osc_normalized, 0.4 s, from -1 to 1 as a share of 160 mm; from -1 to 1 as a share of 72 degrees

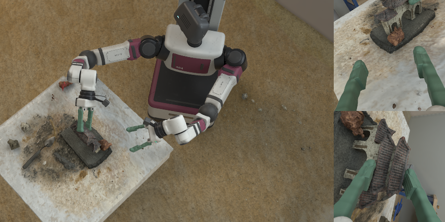R 558 -391 116, 87 6 -48, 48 -32 82, 44. L 564 -188 92, 32 -84 -45, -94 -35 0, 75. Camera 1167 -10 1785, -41 -3 -91, -17 98 4

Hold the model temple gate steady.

[0.000, -0.001, 0.000, 0.000, 0.000, 0.000, 0.16, -0.008, 0.051, 0.034, 0.012, 0.008, -0.001, -1.00]
